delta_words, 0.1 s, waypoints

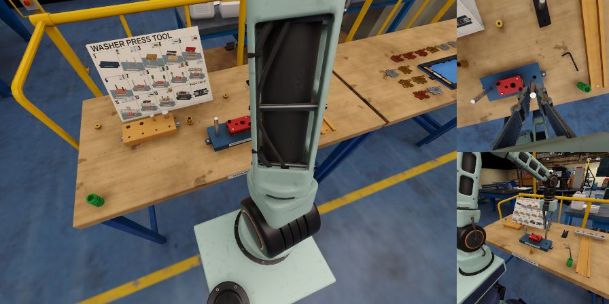R 129 448 520, -1 100 0, 94 1 34, 15. Base. Camera 625, 0 85 53, 100 0 0

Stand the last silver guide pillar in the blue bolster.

R right 6 down 26 tipaway 0 close 7 B500500500
